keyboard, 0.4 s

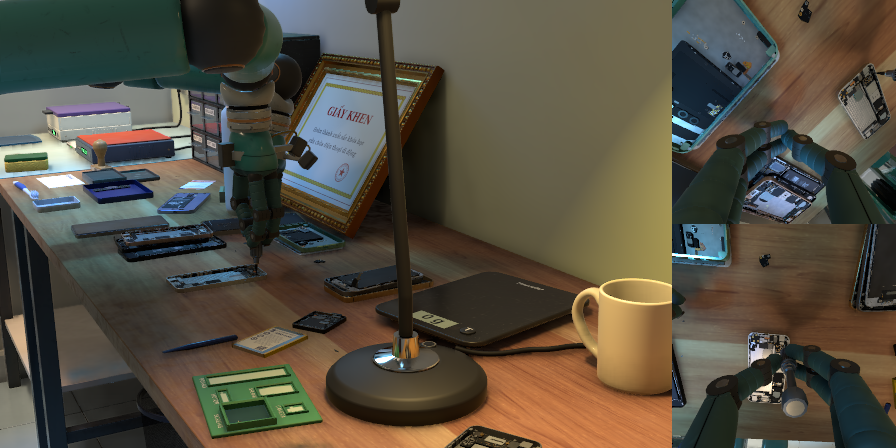R -119 327 1236, 0 100 0, 55 0 -84, 4, tips 0 -10 145, 12 10 146, -12 12 145. L -137 353 1381, -20 95 -23, -34 -29 -90, 0, tips 0 6 145, 12 -4 146, -12 -3 146. Base. Camera 391, -1 25 97, 100 2 0

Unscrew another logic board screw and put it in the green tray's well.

R> f2 s1 x4 thumb 0 3 -2 index 0 -2 -1 middle 0 -1 -1
